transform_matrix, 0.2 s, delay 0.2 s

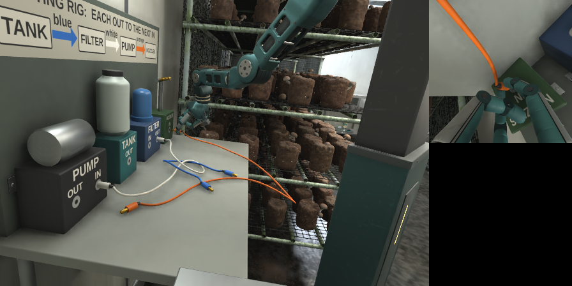R 633 14 57, 48 35 -81, 49 65 57, 22, tips 0 30 106, 13 7 155, -12 7 155. Base. Camera -246 669 333, 68 -67 -28, -68 -73 9
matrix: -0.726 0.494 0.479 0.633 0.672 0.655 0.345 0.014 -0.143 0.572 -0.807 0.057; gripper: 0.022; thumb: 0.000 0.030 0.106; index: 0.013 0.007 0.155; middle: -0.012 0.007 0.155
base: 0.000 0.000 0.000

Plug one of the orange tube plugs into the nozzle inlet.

matrix: -0.726 0.493 0.479 0.642 0.672 0.655 0.345 0.021 -0.144 0.573 -0.807 0.056; gripper: 0.008; thumb: 0.000 0.029 0.106; index: -0.008 -0.005 0.142; middle: 0.008 -0.005 0.143
